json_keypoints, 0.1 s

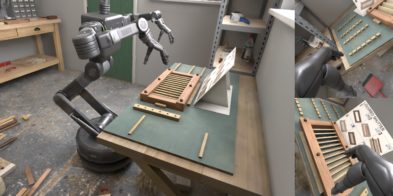R 418 -202 985, 0 0 -100, 88 47 0, 96, tips 15 -12 123, 21 103 125, 4 106 126, -12 107 122, -28 101 104. L 372 416 973, 0 -1 -100, -98 19 0, 96, tips 15 13 123, 21 -105 124, 4 -106 125, -12 -106 122, -28 -104 102. Base. Camera 622 -1276 1333, -19 86 -47, 97 24 5
{"right": {"points": [418.3, -202.0, 1104.9, 367.1, -229.5, 985.0, 469.2, -174.5, 984.8], "thumb": [15.1, -12.1, 123.0], "index": [20.9, 103.1, 125.1], "middle": [3.7, 106.3, 125.6], "ring": [-12.1, 107.0, 121.6], "little": [-27.5, 101.0, 104.0]}, "left": {"points": [372.5, 416.6, 1092.7, 315.3, 426.6, 972.8, 429.2, 405.0, 972.7], "thumb": [14.8, 12.6, 122.8], "index": [21.0, -105.4, 124.3], "middle": [3.8, -106.3, 125.4], "ring": [-12.5, -106.4, 122.0], "little": [-27.9, -104.3, 102.2]}, "base": [0.0, 0.0, 0.000]}

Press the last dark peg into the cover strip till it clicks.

{"done": true}
